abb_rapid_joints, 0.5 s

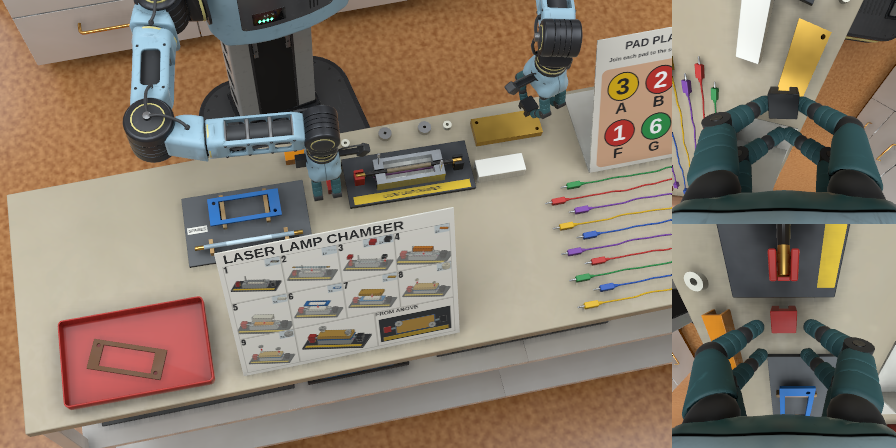R joints 93 27 -91 101 -88 89 -94, 439 -47 837, 0 0 -100, 98 -20 0, 40, tips 19 -28 131, 19 28 131, -19 28 131, -19 -28 131. L joints 102 69 -86 92 -85 105 -150, 475 390 937, 0 0 -100, -99 -11 0, 22, tips 18 18 130, 19 -19 131, -19 -4 126, -19 6 126. Torso joints 561. Base. Camera 1239 -310 2625, -36 13 -92, 36 93 -1
T_ROB_R: MoveAbsJ [92.6,26.7,-91.3,101.4,-88.1,89.2,-94.0], vmax, fine, tool0;
T_ROB_R: g_MoveTo 40.1;
T_ROB_R: Set_thumb [18.6,-28.1,130.9];
T_ROB_R: Set_index [18.6,28.2,131.3];
T_ROB_R: Set_middle [-18.6,27.5,131.3];
T_ROB_R: Set_ring [-18.6,-27.6,131.3];
T_ROB_L: MoveAbsJ [102.1,68.6,-86.1,91.6,-85.1,105.0,-149.8], vmax, fine, tool0;
T_ROB_L: g_MoveTo 21.6;
T_ROB_L: Set_thumb [18.2,18.3,129.9];
T_ROB_L: Set_index [18.6,-19.5,130.6];
T_ROB_L: Set_middle [-18.6,-4.1,125.5];
T_ROB_L: Set_ring [-18.6,5.5,125.9];
Set_torso [561.3];
Set_base [0.0,0.0,0.0];

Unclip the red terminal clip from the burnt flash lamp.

T_ROB_R: MoveAbsJ [98.9,15.2,-86.0,88.8,-81.8,96.3,-93.8], vmax, fine, tool0;
T_ROB_R: g_MoveTo 39.7;
T_ROB_R: Set_thumb [18.6,-28.5,130.9];
T_ROB_R: Set_index [18.6,28.0,131.3];
T_ROB_R: Set_middle [-18.6,28.0,131.3];
T_ROB_R: Set_ring [-18.6,-27.1,131.3];
T_ROB_L: MoveAbsJ [102.1,68.6,-86.1,91.5,-85.1,105.0,-149.8], vmax, fine, tool0;
T_ROB_L: g_MoveTo 6.7;
T_ROB_L: Set_thumb [18.3,-10.8,115.8];
T_ROB_L: Set_index [17.6,25.5,99.6];
T_ROB_L: Set_middle [-18.6,21.5,106.3];
T_ROB_L: Set_ring [-18.6,-20.6,106.5];
Set_base [0.1,0.1,0.0];
